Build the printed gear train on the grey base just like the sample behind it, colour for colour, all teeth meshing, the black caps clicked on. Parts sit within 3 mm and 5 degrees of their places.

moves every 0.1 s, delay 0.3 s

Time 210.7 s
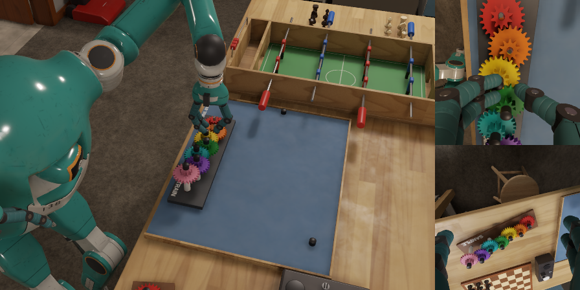C544 R416676361526596511538480590126t500425646i512574647m488574647e337646326 L495714484499600499596501473015t500517645i512485645m488485646e476647556

hold
Lm500501500
hold
L500499499500501500500t500502501i500498500m500499500
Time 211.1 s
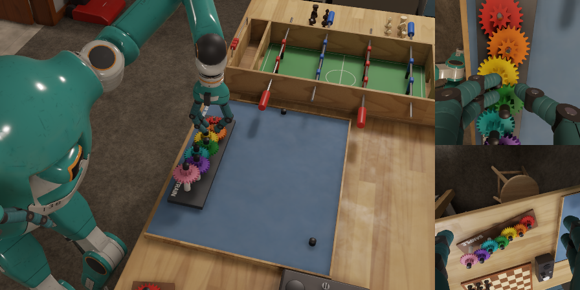C544 R416676361526596511538480590126t500425646i512574647m488574647e337646326 L496713484499600499596500473017t500517645i512483648m488483647e477647556

L503492495500504500500
L509485489500509500500t500502500i500499499m500499500
L518486478500518500500i500501499
L525492468500527500500i500501499
L529499462501531500500e541522463
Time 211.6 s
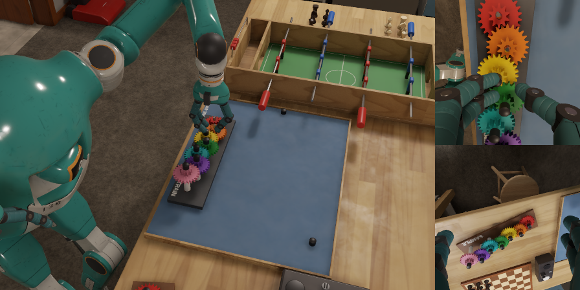C544 R416675361526596511538480590126t500425646i512574647m488574647e337646326 L496711483499600499595500470019t500518646i512482648m488483647e478648555

L530504461501532500500
L530506461500533500500
L529508461500532500500
L529508461500532500500
